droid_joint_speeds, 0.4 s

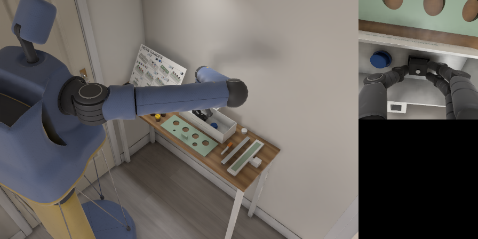R joints 88 55 -115 100 -58 -14 54, 757 -412 49, 17 -2 -98, 19 98 1, 40, tips 0 -33 177, 15 31 178, -15 30 178. Torso joints 822. Base. Camera -536 -935 1441, 61 32 -72, 47 -88 0

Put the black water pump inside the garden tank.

[-0.02, -0.01, 0.00, -0.02, 0.02, -0.01, -0.01, 0.83, 0.000, 0.000, 0.000, 0.000, 0.000, 0.000, 0.000, 0.000, 0.000, 0.000, 0.000, 0.000, 0.000]
